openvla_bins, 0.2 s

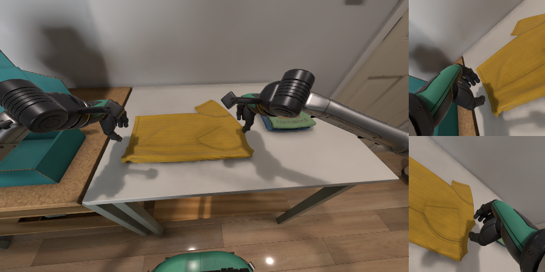R 123 -42 473, -2 58 81, -7 -81 58, 36, tips 15 21 124, 21 72 125, 4 72 125, -12 73 121, -27 75 109. L -248 -16 439, -2 58 82, 5 81 -58, 36, tips 15 -21 124, 21 -72 125, 4 -72 125, -12 -73 122, -27 -75 109. Base. Camera 421, 1 -66 -75

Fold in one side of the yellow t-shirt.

122 108 138 123 128 128 95 128 128 128 128 128 128 128 128 128 128 128 128 128 128 128 126 113 134 123 128 128 95 128 128 128 128 128 128 128 128 128 128 128 128 128 128 128 128 128 128
